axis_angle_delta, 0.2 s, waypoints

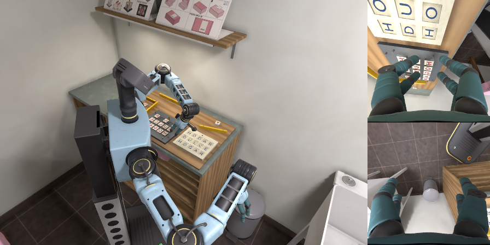R 392 -344 163, 0 0 -100, -50 86 1, 112, tips 19 -66 131, 19 66 131, -19 66 131, -19 -66 131. L 316 205 113, -23 37 -90, -75 -66 -8, 37, tips 18 27 131, 19 -26 130, -19 -25 130, -19 26 130. Base. Camera 35 -714 967, 26 73 -64, 95 -29 5

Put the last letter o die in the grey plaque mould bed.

right position: 0.0 0.0 0.0; rotation: -0.97 -0.24 -0.02 0.1; thumb: 0.0 0.0 0.0; index: 0.0 0.0 0.0; middle: 0.0 0.0 0.0; ring: 0.0 0.0 0.0
left position: -2.2 8.7 -0.1; rotation: -0.02 -0.02 1.00 51.5; gripper: 3.9; thumb: 0.0 0.0 0.0; index: 0.0 -0.2 0.0; middle: 0.0 -0.2 0.1; ring: 0.0 0.2 0.1
base: 0.0 0.0 0.0
